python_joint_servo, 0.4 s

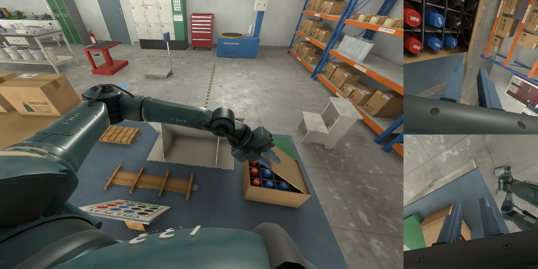R joints 109 82 -88 124 -76 105 -47, 331 -350 325, 0 0 -100, -100 0 0, 27. L joints 80 34 -94 108 -98 33 -93, 444 -57 215, 17 -76 -63, 15 -61 78, 21. Torso joints 453. Base. Head 23 43. Camera 106 32 587, 68 28 -68, 39 -92 0
right.servo_j([1.900, 1.435, -1.543, 2.157, -1.331, 1.839, -0.817])
right.gripper.move(0.027)
left.servo_j([1.398, 0.589, -1.633, 1.890, -1.713, 0.576, -1.621])
left.gripper.move(0.021)
torso.move(0.453)
base.move(0.000, 0.000, 0.000)
head.move(0.399, 0.749)

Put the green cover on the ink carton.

left.servo_j([1.427, 0.515, -1.690, 1.824, -1.723, 0.713, -1.590])
left.gripper.move(0.032)
